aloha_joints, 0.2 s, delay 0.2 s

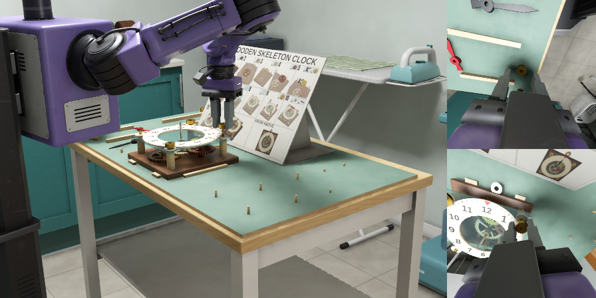R joints 123 45 53 116 -50 -82 67, 444 -171 117, 0 0 -100, 30 -95 0, 26. L joints 124 82 42 138 -70 -93 -19, 345 282 59, 0 0 -100, -98 18 0, 46. Torso joints 753. Base. Camera -593 -1187 501, 68 67 -30, 69 -72 -2
[2.168, 1.438, 0.741, 2.404, -1.215, -1.615, -0.326, 0.49, 2.154, 0.777, 0.917, 2.029, -0.874, -1.433, 1.172, 0.27, 0.753, 0.000, 0.000, 0.000]

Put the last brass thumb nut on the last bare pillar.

[2.169, 1.438, 0.741, 2.405, -1.213, -1.616, -0.326, 0.49, 2.113, 0.779, 0.916, 2.032, -0.926, -1.406, 1.177, 0.00, 0.752, 0.000, 0.000, 0.000]
